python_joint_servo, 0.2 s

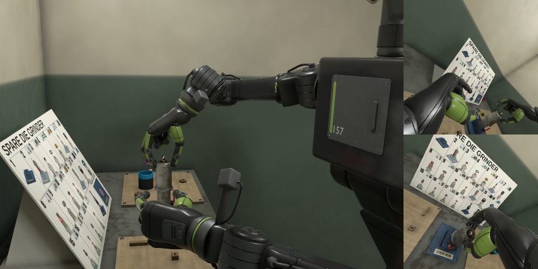R joints 72 66 -67 131 53 -92 76, 435 -268 155, -1 0 -100, 96 -28 -1, 31, tips 15 24 124, 24 70 125, 7 70 125, -10 43 56, -22 42 51. L joints 37 34 -52 97 123 -19 17, 499 -26 162, -18 -98 0, -98 18 0, 25, tips 15 -19 124, 15 -74 125, 7 -43 74, -10 -40 66, -21 -39 59. Torso joints 443. Base. Camera 651 617 415, -33 -92 -20, -94 33 2
right.servo_j([1.263, 1.148, -1.177, 2.282, 0.917, -1.603, 1.329])
right.gripper.move(0.031)
right.move_thumb(0.015, 0.024, 0.124)
right.move_index(0.024, 0.070, 0.125)
right.move_middle(0.007, 0.070, 0.125)
right.move_ring(-0.010, 0.043, 0.056)
right.move_little(-0.022, 0.042, 0.051)
left.servo_j([0.653, 0.598, -0.908, 1.686, 2.148, -0.326, 0.298])
left.gripper.move(0.025)
left.move_thumb(0.015, -0.019, 0.124)
left.move_index(0.015, -0.074, 0.125)
left.move_middle(0.007, -0.043, 0.074)
left.move_ring(-0.010, -0.040, 0.066)
left.move_little(-0.021, -0.039, 0.059)
torso.move(0.443)
base.move(0.000, 0.000, 0.000)

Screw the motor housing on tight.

right.servo_j([1.272, 1.091, -1.177, 2.272, 0.897, -1.725, 1.464])
right.gripper.move(0.016)
right.move_thumb(0.019, 0.059, 0.111)
right.move_index(0.021, 0.051, 0.119)
right.move_middle(0.006, 0.052, 0.118)
left.servo_j([0.652, 0.599, -0.909, 1.688, 2.148, -0.325, 0.299])
left.gripper.move(0.024)
left.move_index(0.015, -0.075, 0.126)
